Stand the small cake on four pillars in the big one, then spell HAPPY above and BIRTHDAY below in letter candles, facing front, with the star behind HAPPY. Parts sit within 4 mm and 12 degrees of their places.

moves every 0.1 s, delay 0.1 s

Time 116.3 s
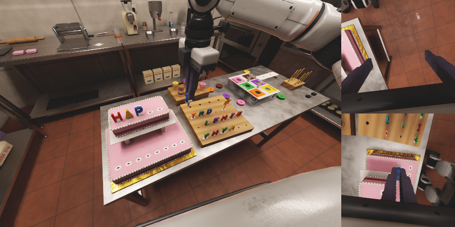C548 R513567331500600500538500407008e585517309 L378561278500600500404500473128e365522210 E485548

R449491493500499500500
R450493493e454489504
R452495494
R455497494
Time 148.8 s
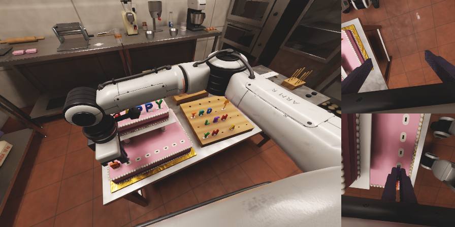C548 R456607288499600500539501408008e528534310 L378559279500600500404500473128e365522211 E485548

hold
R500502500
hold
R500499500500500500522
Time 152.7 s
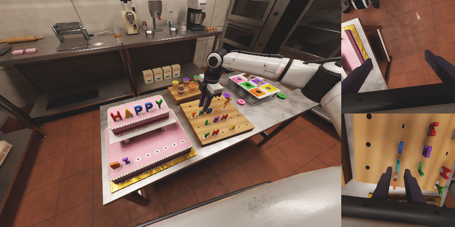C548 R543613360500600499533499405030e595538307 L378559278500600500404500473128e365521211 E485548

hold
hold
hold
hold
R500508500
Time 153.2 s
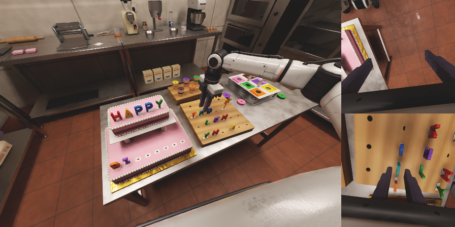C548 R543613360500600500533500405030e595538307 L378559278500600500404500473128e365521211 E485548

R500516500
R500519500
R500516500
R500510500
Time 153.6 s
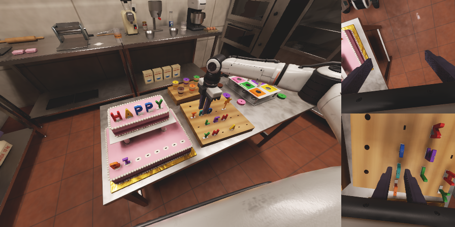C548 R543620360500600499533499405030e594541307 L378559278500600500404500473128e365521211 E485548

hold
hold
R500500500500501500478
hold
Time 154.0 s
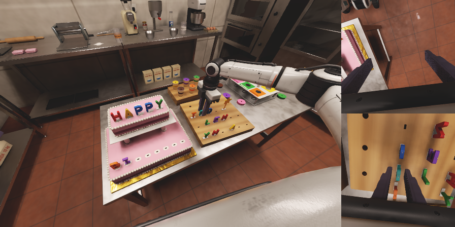C548 R543621360500600500532500405030e594541307 L378559278500600500404500473128e365521211 E485548

hold
hold
hold
hold
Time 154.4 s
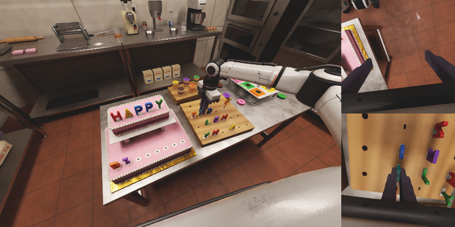C548 R543621360500600500532500405008e594541307 L378559278500600500404500473128e365521211 E485548

hold
R500500500500500500497
R500500500500500500506
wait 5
R500490500
R500479499
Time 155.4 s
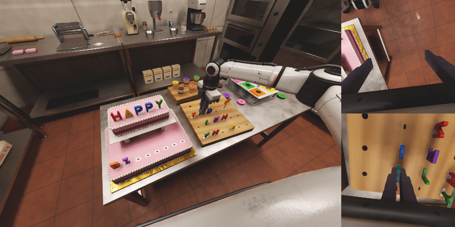C548 R543621360500600500532500405008e594541307 L378559278500600500404500473128e365521211 E485548

R499471498
R497466495e503484499 Le500500499
R491462486500499500500e504482500
R484461477e502483499
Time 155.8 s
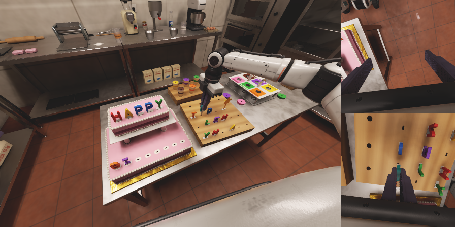C548 R542609359500600500532500405008e595536306 L378559278500600500404500473128e365521211 E485548

R477465469499499500500
R473472464499499500500
R470478461499498500500
R468482460
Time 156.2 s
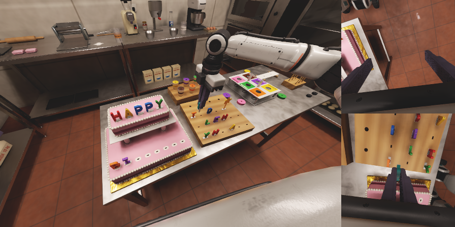C548 R533594346500600501533501406008e596530306 L378559278500600500404500473128e365521211 E485548

R466487460499498500500
R464491461e480491509
R461495463499498500500
R459499465
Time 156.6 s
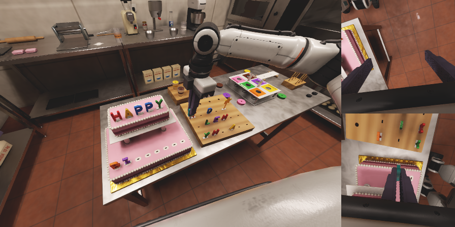C548 R518588329500600500536500407008e590527309 L378559278500600500404500473128e365521211 E485548

R458503466499498501500
R457505468
R456506470e457498509
R455507471500499500500e453496506
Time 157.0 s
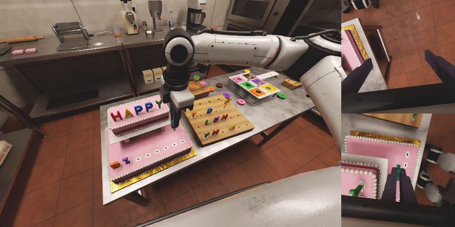C548 R499589313500600500538500408008e574526314 L378559278500600500404500473128e365521211 E485548

R455509471
R455510472
R456509473
R459509475
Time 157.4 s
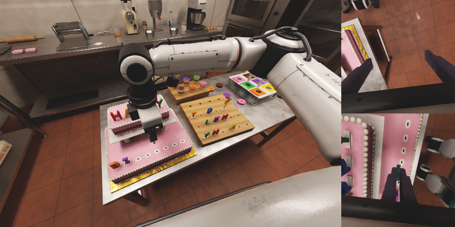C548 R477592299501600500539499408008e547526315 L378559278500600500404500473128e365521211 E485548

R468508481
R479506487
R490502493
R497500498
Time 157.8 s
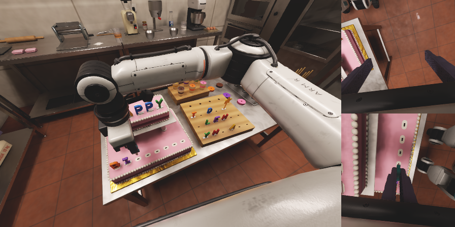C548 R465595291501600500539500408008e536527313 L378559278500600500404500473128e365521211 E485548

hold
hold
R502507501
R503514501
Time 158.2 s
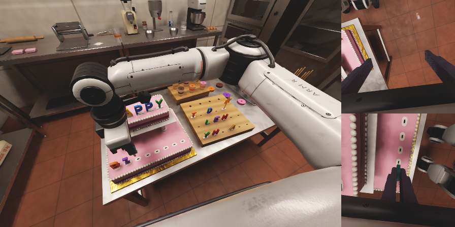C548 R465596291500600500539500408008e537528313 L378559278500600500404500473128e365521211 E485548

R503517501500499501500
R502517501e502506501
R501517501
R500516500
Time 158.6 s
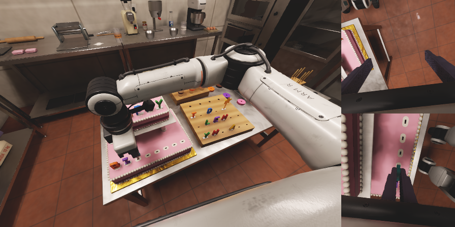C548 R466605292499600500540500408008e538532314 L378560278500600500404500473128e365521211 E485548

R500515500
R500513500
R500508500
hold
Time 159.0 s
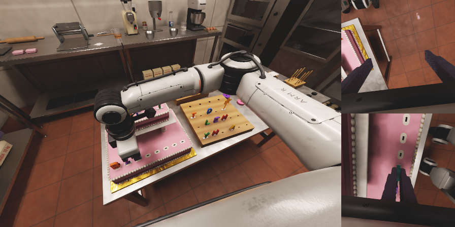C548 R466610292499600500540500408008e538535313 L378560278500600500404500473128e365521211 E485548

hold
R500500500500500500522
hold
hold
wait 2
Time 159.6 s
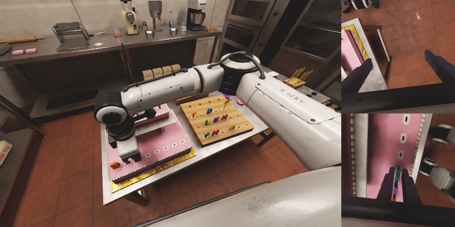C548 R466610292499600500540500408029e538535313 L378560278500600500404500473128e365521211 E485548

hold
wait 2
R500490500
R503479501
R510469505500501499500
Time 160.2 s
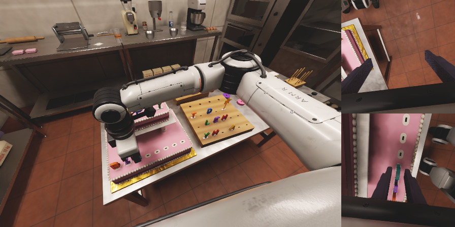C548 R466606292499600500540500408030e538533314 L378560278500600500404500473128e365521211 E485548

R519464510500502499500
R530468515e532480504
R540478520500501500500
R544486523500502500500
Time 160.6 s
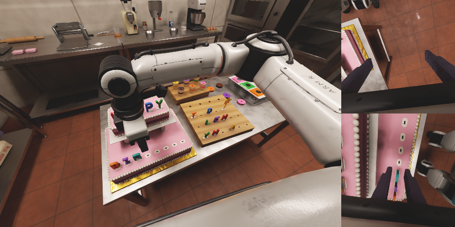C548 R476593297500600500538500408030e547526315 L378559278500600500404500473128e365521211 E485548

R545492525
R545496526499501499500
R544499527499501499500
R543501529500501499500e543501491
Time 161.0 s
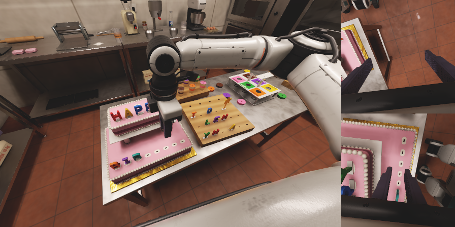C548 R498589310499600499536500407030e574526314 L378559278500600500404500473128e365521211 E485548

R541503531501502499500
R536507535
R532513539500501500500
R526518541500501500500
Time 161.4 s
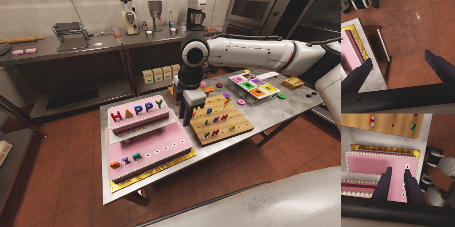C548 R515593325499600500534500406030e589529310 L378560278500600500404500473128e365521211 E485548

R522522541
R519526541501501499500
R519527540
R518527538501501500500e498509501
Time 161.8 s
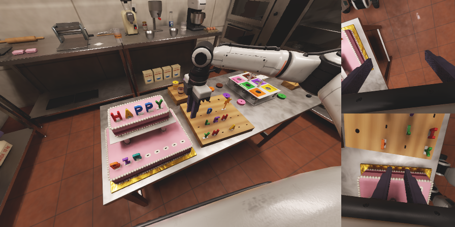C548 R524604343500600499533499406030e591534309 L378559278500600500404500473128e365521211 E485548

R516526535e496506502
R513520527e494507503
R508513518
R504507509
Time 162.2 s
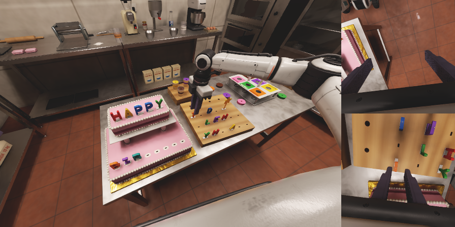C548 R530613355500600499532500405030e589537309 L378559278500600500404500473128e365521211 E485548

hold
hold
hold
hold
R499508500
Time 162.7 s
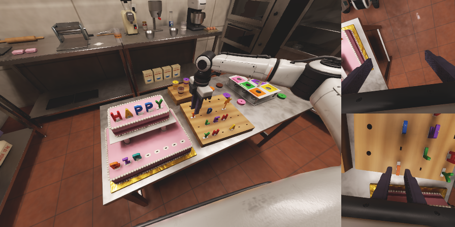C548 R530613356500600500532500405030e589537309 L378559278500600500404500473128e365521211 E485548

R499515500
R499518500
R500516500
R500510500
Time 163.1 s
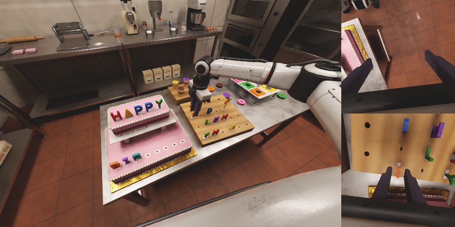C548 R530619356500600500532500405030e588541310 L378559278500600500404500473128e365521211 E485548

hold
hold
R500500500500500500477
R500500500
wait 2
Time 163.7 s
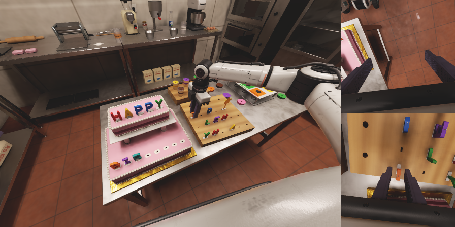C548 R530621356500600500532500405028e588541310 L378559278500600500404500473128e365521211 E485548

hold
hold
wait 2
R500490500
R500481500
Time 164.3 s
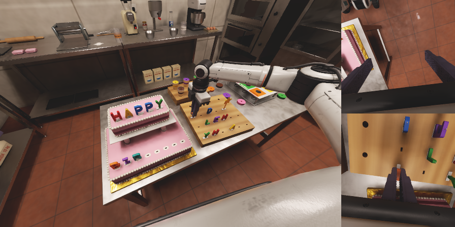C548 R530621356500600500532500405008e588540310 L378559278500600500404500473128e365521211 E485548

R500476499
R499474496
R494468488e504484499
R490465479499499500500e504483498
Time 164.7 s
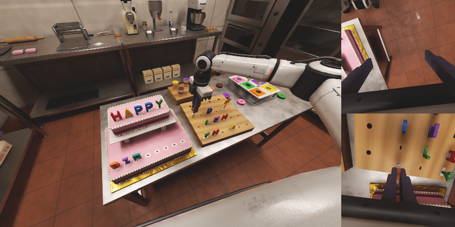C548 R530609354500600500532500405008e590535309 L378559278500600500404500473128e365521211 E485548

R486468470499498500500e502485499
R483474463
R480480460500499500500
R477485458500498500500
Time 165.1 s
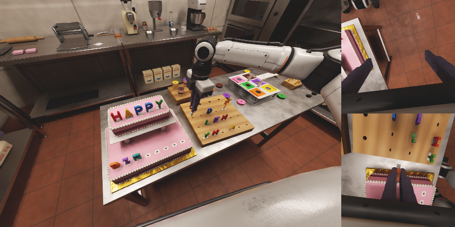C548 R524598343500600500534500406008e591531308 L378560278500600500404500473128e365521211 E485548

R474490458
R472494459499499499500
R469497461499498500500e475495509
R466499464e473494509
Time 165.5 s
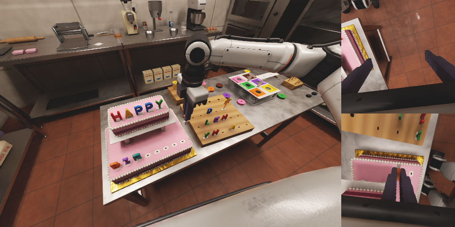C548 R511592322500600501536501407008e584528311 L378559278500600500404500473128e365521211 E485548

R463501467499499500500
R460503469499499500500
R458504471
R458505473499499501500
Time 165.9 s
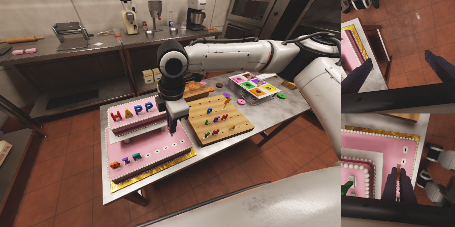C548 R494593308500600500538500407008e566527315 L378559278500600500404500473128e365521211 E485548

R459506476e457501502
R462506479500499500500e458498499
R470504483
R480502488
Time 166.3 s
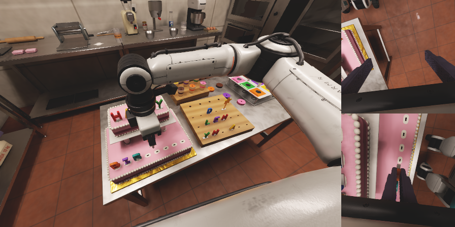C548 R479595298501600500539500408008e551527316 L378559278500600500404500473128e365521211 E485548

R491501495
R498501499
R500500500500500501500
hold
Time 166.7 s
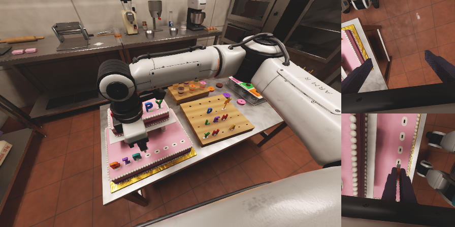C548 R473596295501600500539500408008e545527315 L378559278500600500404500473128e365521211 E485548

R500501501
R501507501
R503513501500499501500
R503516501
